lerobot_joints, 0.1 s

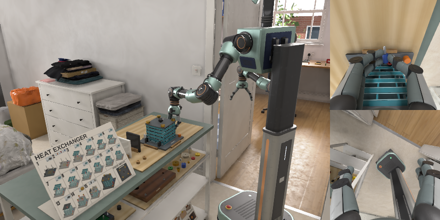R joints -4 -7 113 -7 -109 127, 385 -209 127, -1 0 -100, -64 -77 0, 126, tips 0 -80 143, 12 78 144, -12 79 144. L joints -11 40 97 34 -87 23, 355 463 69, -4 9 -99, -95 -31 1, 8, tips 0 14 145, 12 -11 146, -12 -11 147. Torso joints 917. Base. Camera -981 1359 759, 80 -50 -33, -54 -84 -3
{"right_j1.pos": -4.2, "right_j2.pos": -7.1, "right_j3.pos": 113.5, "right_j4.pos": -7.4, "right_j5.pos": -109.3, "right_j6.pos": 127.0, "right_grip.pos": 100, "right_thumb_x.pos": 0.0, "right_thumb_y.pos": -79.9, "right_thumb_z.pos": 142.7, "right_index_x.pos": 11.5, "right_index_y.pos": 78.5, "right_index_z.pos": 143.9, "right_middle_x.pos": -11.5, "right_middle_y.pos": 78.8, "right_middle_z.pos": 143.9, "left_j1.pos": -11.2, "left_j2.pos": 40.0, "left_j3.pos": 96.6, "left_j4.pos": 34.1, "left_j5.pos": -86.6, "left_j6.pos": 23.0, "left_grip.pos": 6, "left_thumb_x.pos": 0.0, "left_thumb_y.pos": 14.0, "left_thumb_z.pos": 145.3, "left_index_x.pos": 11.5, "left_index_y.pos": -10.6, "left_index_z.pos": 146.5, "left_middle_x.pos": -11.5, "left_middle_y.pos": -11.1, "left_middle_z.pos": 146.8, "t1.pos": 916.9, "forward.pos": 0.0, "left.pos": 0.0, "turn_left.pos": 0.0}

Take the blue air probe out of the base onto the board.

{"right_j1.pos": -4.1, "right_j2.pos": -7.0, "right_j3.pos": 113.3, "right_j4.pos": -7.3, "right_j5.pos": -109.3, "right_j6.pos": 127.1, "right_grip.pos": 100, "right_thumb_x.pos": 0.0, "right_thumb_y.pos": -79.0, "right_thumb_z.pos": 143.0, "right_index_x.pos": 11.5, "right_index_y.pos": 78.8, "right_index_z.pos": 143.7, "right_middle_x.pos": -11.5, "right_middle_y.pos": 79.1, "right_middle_z.pos": 143.7, "left_j1.pos": -8.2, "left_j2.pos": 38.2, "left_j3.pos": 95.3, "left_j4.pos": 32.6, "left_j5.pos": -88.8, "left_j6.pos": 23.3, "left_grip.pos": 0, "left_thumb_x.pos": 0.0, "left_thumb_y.pos": 8.6, "left_thumb_z.pos": 143.4, "left_index_x.pos": 11.5, "left_index_y.pos": -6.3, "left_index_z.pos": 144.9, "left_middle_x.pos": -11.5, "left_middle_y.pos": -6.1, "left_middle_z.pos": 145.0, "t1.pos": 916.9, "forward.pos": 0.0, "left.pos": 0.0, "turn_left.pos": 0.0}
